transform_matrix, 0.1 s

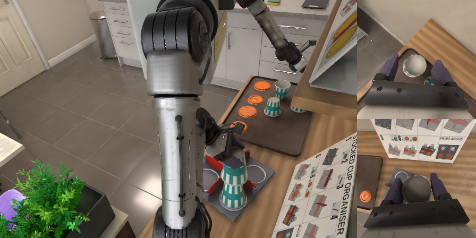R 155 -120 256, 71 0 -71, 0 -100 0, 61. L 438 578 157, 72 22 -66, 29 -96 0, 77. Base. Camera 190 -671 896, -27 71 -65, 96 26 -11
right matrix: 0.707 -0.001 0.707 0.155 -0.002 -1.000 0.001 -0.120 0.707 -0.002 -0.707 0.256; gripper: 0.061
left matrix: 0.633 0.289 0.718 0.438 0.189 -0.957 0.219 0.578 0.751 -0.003 -0.661 0.157; gripper: 0.077
base: 0.000 0.000 0.000

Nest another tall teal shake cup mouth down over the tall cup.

right matrix: 0.708 -0.001 0.707 0.155 -0.004 -1.000 0.002 -0.120 0.707 -0.004 -0.708 0.253; gripper: 0.060
left matrix: 0.633 0.289 0.718 0.437 0.190 -0.957 0.219 0.578 0.751 -0.002 -0.661 0.157
